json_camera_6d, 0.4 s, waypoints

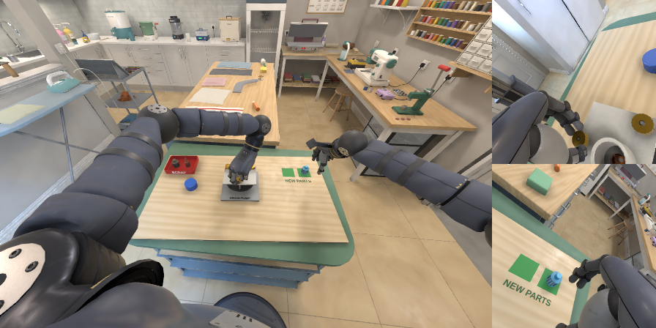R 293 3 671, 0 70 72, 12 -71 69, 59, tips 14 9 124, 24 84 126, 6 83 125, -10 40 66, -21 39 59. L -28 56 652, 0 70 72, 63 -55 54, 19, tips 14 -29 124, 24 -62 124, 6 -63 125, -10 -43 56, -22 -42 51. Base. Head 22 46. Camera 646, 0 -70 -72
{"right": {"position": [0.293, 0.003, 0.671], "rotation": [-0.993, -0.088, 0.083, 0.121, -0.712, 0.692], "gripper": 0.059, "thumb": [0.014, 0.009, 0.124], "index": [0.024, 0.084, 0.126], "middle": [0.006, 0.083, 0.125], "ring": [-0.010, 0.040, 0.066], "little": [-0.021, 0.039, 0.059]}, "left": {"position": [-0.028, 0.056, 0.652], "rotation": [-0.774, -0.455, 0.441, 0.634, -0.555, 0.539], "gripper": 0.019, "thumb": [0.014, -0.029, 0.124], "index": [0.024, -0.062, 0.124], "middle": [0.006, -0.063, 0.125], "ring": [-0.010, -0.043, 0.056], "little": [-0.022, -0.042, 0.051]}, "base": [0.000, 0.000, 0.000], "head": [0.385, 0.799]}

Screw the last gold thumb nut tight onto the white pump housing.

{"right": {"position": [0.292, 0.004, 0.670], "rotation": [-0.993, -0.088, 0.083, 0.121, -0.712, 0.691], "gripper": 0.059, "thumb": [0.015, 0.009, 0.124], "index": [0.024, 0.084, 0.126], "middle": [0.006, 0.084, 0.125], "ring": [-0.010, 0.040, 0.066], "little": [-0.021, 0.039, 0.059]}, "left": {"position": [-0.028, 0.052, 0.645], "rotation": [-0.988, 0.111, -0.106, -0.154, -0.708, 0.689], "gripper": 0.027, "thumb": [0.016, -0.026, 0.123], "index": [0.024, -0.067, 0.125], "middle": [0.006, -0.067, 0.125], "ring": [-0.010, -0.042, 0.060], "little": [-0.021, -0.040, 0.054]}, "base": [0.000, 0.000, -0.001], "head": [0.386, 0.799]}
